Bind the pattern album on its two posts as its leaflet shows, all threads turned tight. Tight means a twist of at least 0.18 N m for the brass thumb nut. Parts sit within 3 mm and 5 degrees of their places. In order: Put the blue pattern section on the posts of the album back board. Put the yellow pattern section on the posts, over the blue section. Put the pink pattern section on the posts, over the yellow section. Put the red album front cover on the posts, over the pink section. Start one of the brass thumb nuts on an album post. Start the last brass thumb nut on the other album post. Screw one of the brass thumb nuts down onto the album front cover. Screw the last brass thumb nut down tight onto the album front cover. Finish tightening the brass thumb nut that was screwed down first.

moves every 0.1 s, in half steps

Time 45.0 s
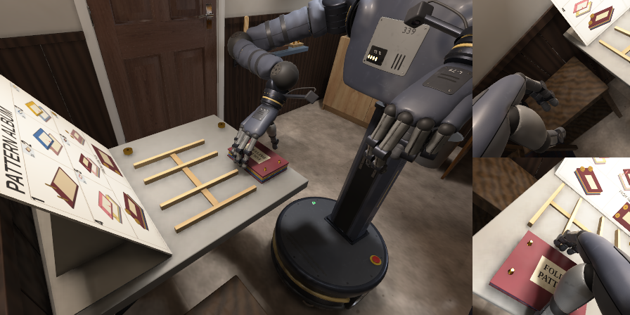C538 R523600390507600494425502433096t515482620i521613619m504611623r488611619l472609599e509553485 L560550324500600500586500551034t515477625i524429626m506429626r490460566l479461560e646524292

R500456500i500498502
R501466502t500501500
hold
R500498500
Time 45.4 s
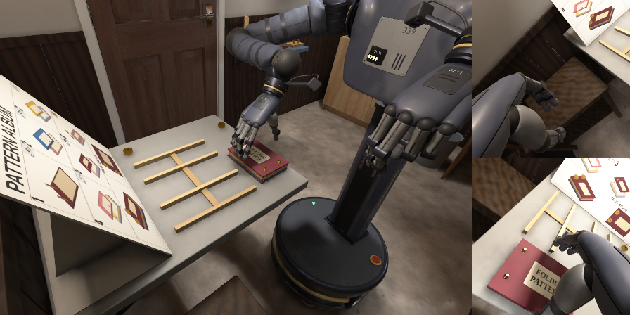C538 R523593390507600494425502433096t515483620i521610621m504611623r488611619l472609599e507550485 L560550324500600500586500551034t515477625i524429626m506429626r490460566l479461560e646524292

hold
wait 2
Rt500500501i501499501r500492502l500498501
Rt500502502i502497502m501498501r500460499l501478508
Rt500504502i502496502m502496502r501434473l505446500
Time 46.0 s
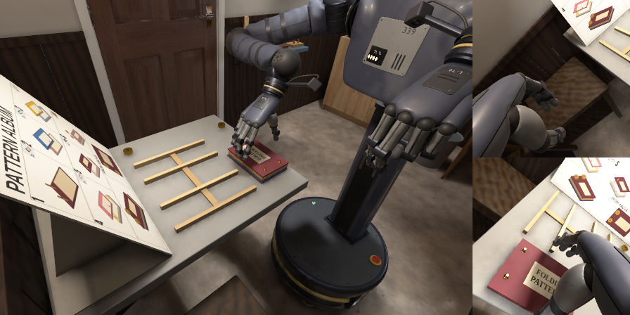C538 R523593390507600494425502433096t515483621i522610622m505611623r488598621l472603603e507550485 L560550324500600500586500551034t515477625i524429626m506429626r490460566l479461560e646524292

Rt500504502i502496502m502496502r502441454l507435472
Ri501498501r502471452l505456456
Rl502484464
Rr501500489
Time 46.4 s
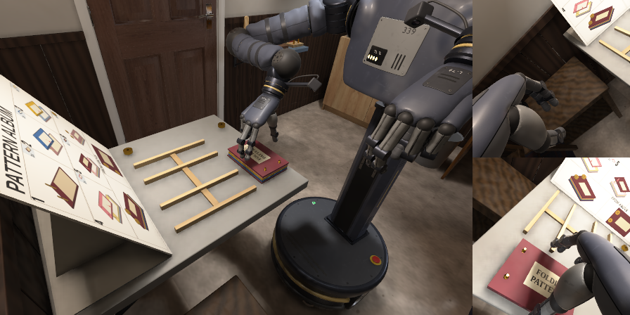C538 R523593390507600494425502433096t515487623i524606624m506607625r490540570l478539566e507550485 L560550324500600500586500551034t515477625i524429626m506429626r490460566l479461560e646524292

Rr500501497l501500497
R490500503500502500500t500509501i500488501m500491500r500500498l500501496
R472498504501504502500t500512501i500485501m500487500l500501497
R449496507501508502500t500514501i500486500m500487500
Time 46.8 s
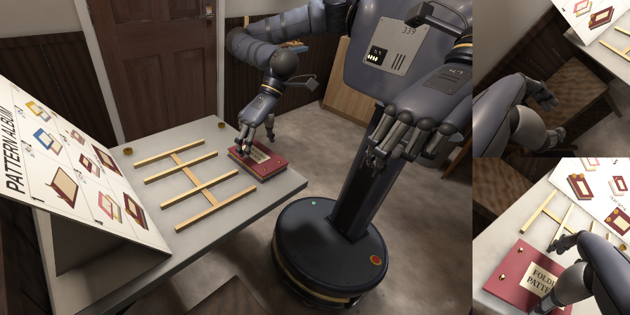C538 R520593390507600495424502435089t515493624i524595625m506599625r490540566l478539560e507549485 L560550324500600500586500551034t515477625i524429626m506429626r490460566l479461560e646524292

R428496509503512501500t500510501i500488500m500487500
R414496513503514501500i500487500m500488500e496478518
R409494513501514502500i500487500m500488500e497478515
R406494512502516504500t500502498i500488500m500488500e497482511
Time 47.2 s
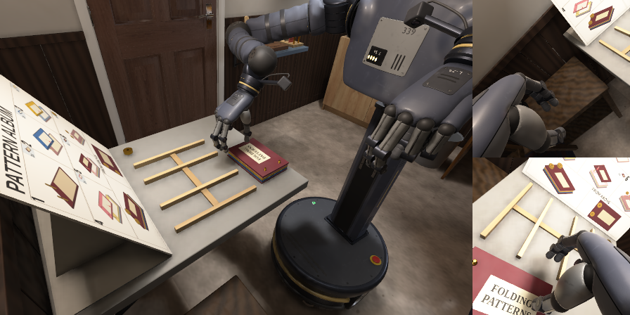C538 R502592392506600496418502442063t515504625i524579625m506583625r490540566l478539560e507546489 L560550324500600500586500551034t515477625i524429626m506429626r490460566l479461560e646524292

R406494512502516504500t500508499i500495500m500488500
R409494513501516502500t500510500i500496500m500495500
R409494513501514502500t500511500i500498500m500496500
R408494511502514504500t500512500
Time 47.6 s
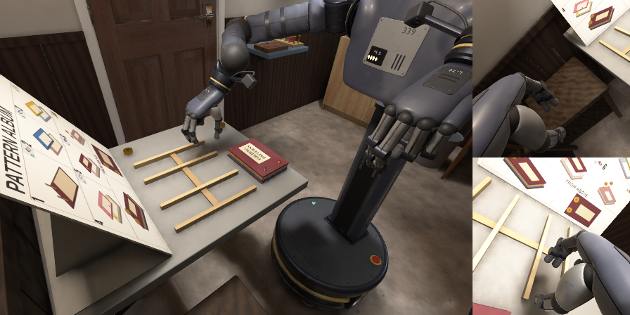C538 R482591395504600496412502452045t515513625i524572625m506573625r490540566l478539560e506543490 L560550324500600500586500551034t515477625i524429626m506429626r490460566l479461560e646524292

R408496511502516504500t500502500i500498500m500497500
R409496513502516504500t500507499i499495499m500494499r500500498l501500498
R409496513504514503500t500501500i500499500m499500500r499500500l501500500e493490479
R409494513502514504500t501510498i500497499m500498499r500500499l500500499e491486475
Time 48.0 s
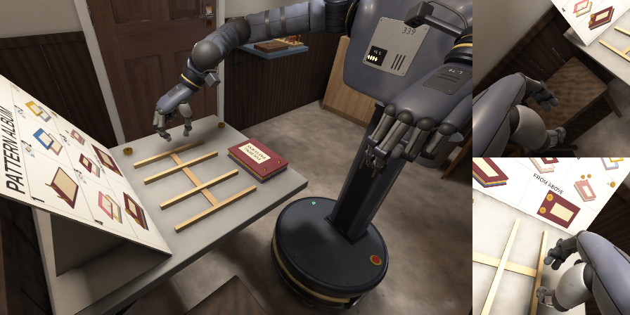C538 R462590398502600498407501462033t515521624i523569625m506569625r490540565l479539559e505542486 L560550324500600500586500551034t515477625i524429626m506429626r490460566l479461560e646524292

R408494511502516504500t500501501i501503501m500503501r500500501l500500501
R406496512502514504500t500500501
R408498511501510502500t499498501
R413508506i500501500
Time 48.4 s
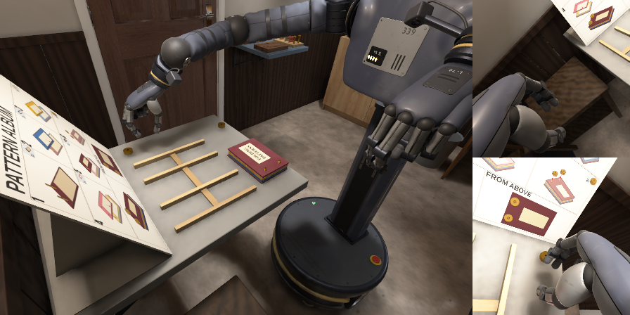C538 R441589400501600499404501472034t515522625i524571626m506571625r490540566l479539560e503540479 L560550324500600500586500551034t515477625i524429626m506429626r490460566l479461560e646525292

R420524495
R439536488
R462536484
R482526487
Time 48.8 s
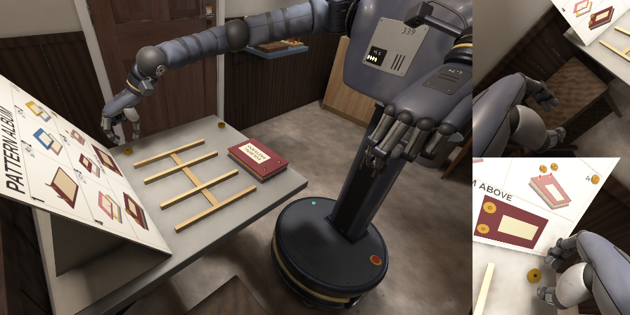C538 R427596398501600500404501472034t515523625i524572626m506571625r490540566l479539560e504541466 L560550324500600500586500551034t515477625i524429626m506429626r490460566l479461560e646525292

R494512494
hold
R501500502
hold
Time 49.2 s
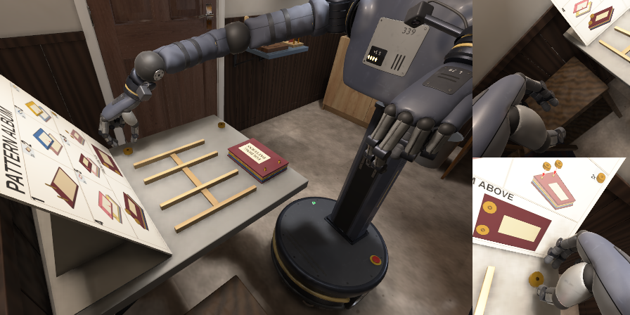C538 R427597398500600499404500472034t515523625i524572626m506571625r490540566l479539560e504542465 L560550324500600500586500551034t515477625i524429626m506429626r490460566l479461560e646525292

R502510499
R508526498501500502500
R508534498
R504532500
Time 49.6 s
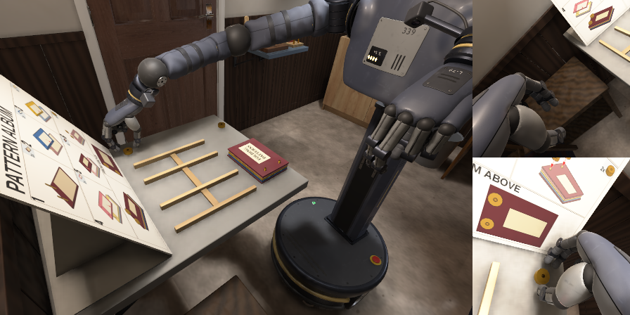C538 R428602397500600500404500472034t515523625i524572626m506571625r490540566l479539560e505544465 L560550324500600500586500551034t515477625i524429626m506429626r490460566l479461560e646525292

R502520499
R500508500
hold
hold
Rt500506500i500495500m500495500
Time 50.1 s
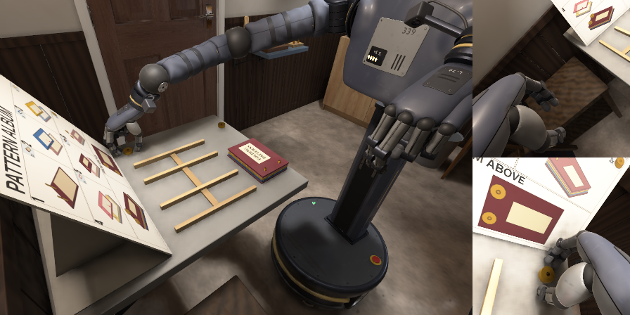C538 R428604397500600500404499472034t515523625i524572626m506571625r490540566l479539560e505545464 L560550324500600500586500551034t515477625i524429626m506429626r490460566l479461560e646525292

Ri500489500m500489500
Rt500506500i500494500m500494500
Rt500506500i500494500m500494500
Rt500503499i499498499m500499499
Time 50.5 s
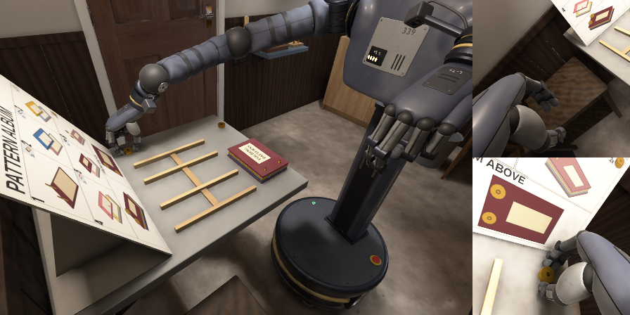C538 R428604397500600500404500472021t515528625i524564626m506564626r490540566l479539560e505545464 L560550324500600500586500551034t515477625i524429626m506429626r490460566l479461560e646525292

Rt501508497i499495498m500496498r500500499l500500498
Rt502513496i499493498m500494497r500500497
Rt502515496i499492498m500493498l501500497
Rr500500497
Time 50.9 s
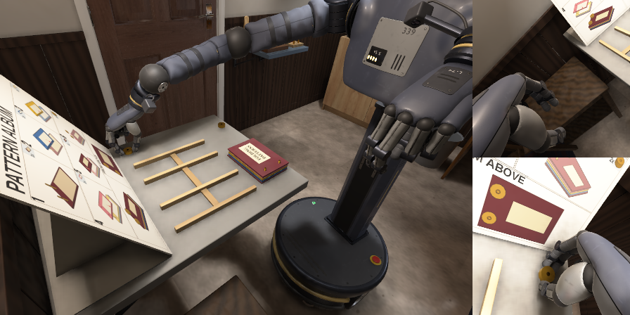C538 R428605397500600500404500472019t515529624i524563625m506563625r490540564l478539558e505545464 L560550324500600500586500551034t515477625i524429626m506429626r490460566l479461560e646525292

Rt501514496r500500497l501501497
Rm499493497r500500497
Rr500500497l500500498
Rr500500497l500500498
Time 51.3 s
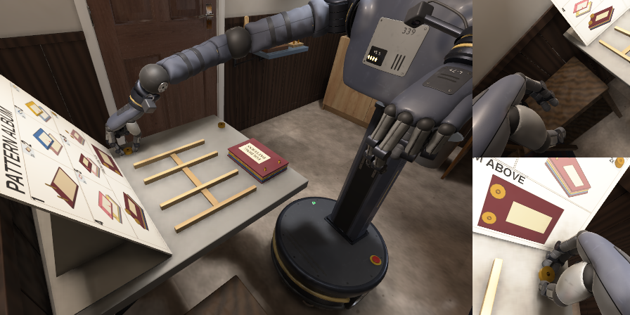C538 R428605397500600500404500472018t515530624i524563626m506562625r490540560l479540555e505545464 L560550324500600500586500551034t515477625i524429626m506429626r490460566l479461560e646525292

R500496500
R500484500r500501498l500501498e496486505
R503466501
R511442499499500498500
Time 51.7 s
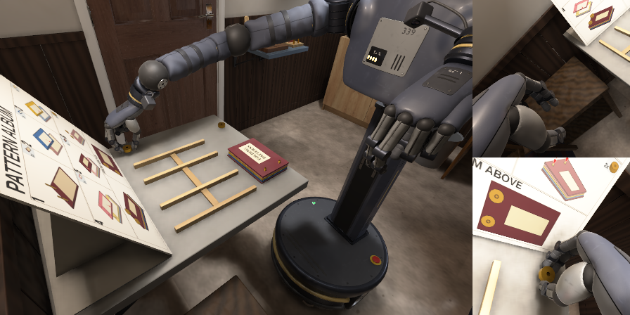C538 R428601397499600500404499472018t515530624i524563626m506562625r490540558l479541552e504543465 L560550324500600500586500551034t515477625i524429626m506429626r490460566l479461560e646525292

R526430493499498498500r499501499l500501498
R557450483500494500500
R587480476500486500500
R602498474500466500500r500502499
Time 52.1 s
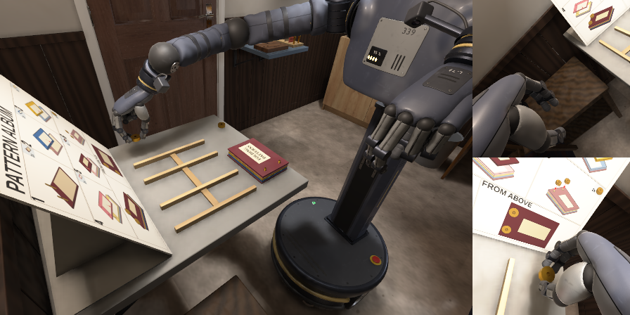C538 R437591395500600500405499469018t515530624i524563626m506562625r490541557l478542551e503541473 L560550324500600500586500551034t515477625i524429626m506429626r490460566l479461560e646525292

R604500473500446500500e504504550
R605502471499428498500e504496546
R605502471501414497500
R605502471500406500500
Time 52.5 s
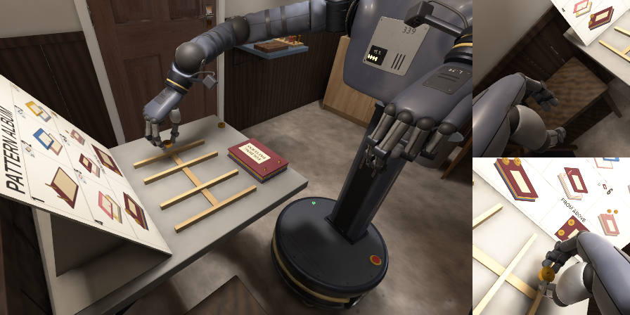C538 R462591388500600500433500425018t515530624i524563626m506562625r490543556l478542551e504541483 L560550324500600500586500551034t515477625i524429626m506429626r490460566l479461560e646524292

R605500471500400500500
R605500471499396498500
R602500470499394498500
R604502469499394498500
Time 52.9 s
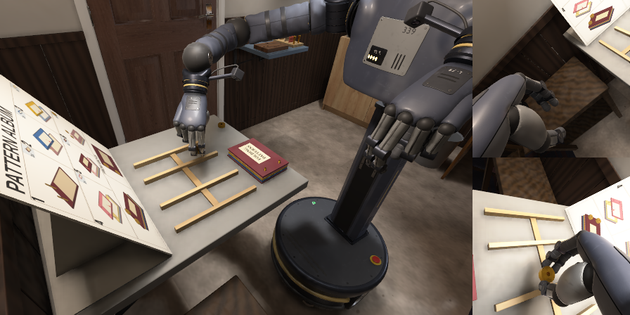C538 R485591382499600500503500400018t515530624i524563626m506562625r490543556l478542551e505542482 L560550324500600500586500551034t515477625i524429626m506429626r490460566l479461560e646524292

R604502469499396498500
R604500469499400498500e499512428
R604500469499406498500e502506424
R602500470499416498500e506504422
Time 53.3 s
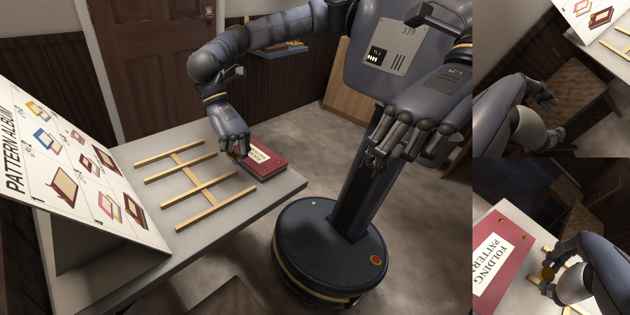C538 R505591377500600500564500423018t515530624i524563626m506562625r490543556l478542551e505545468 L560550324500600500586500551034t515477625i524429626m506429626r490460566l479461560e646525292

R594502472500428500500
R567508482500450500500
R542514489499470498500
R518512495499486498500
